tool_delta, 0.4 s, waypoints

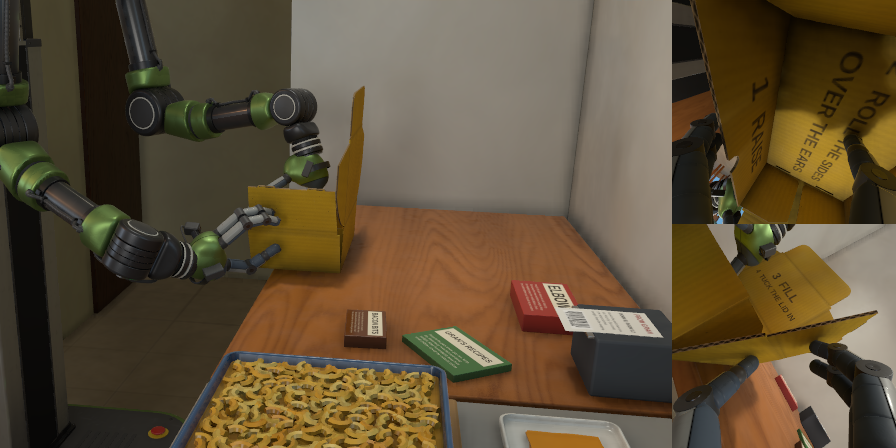R -101 339 1160, 87 -26 42, -5 -89 -45, 55, tips 0 -36 146, 12 36 147, -12 35 147. L -89 374 1349, -34 90 -27, 94 35 -3, 126, tips 0 75 145, 12 -74 147, -12 -74 146. Base. Camera 419, 1 26 96, 100 -3 0

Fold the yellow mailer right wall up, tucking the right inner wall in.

R523496540541524453499t500499500i500500500m500500500 L503499509506500498491t500493502i500500500m500500500 B500500500
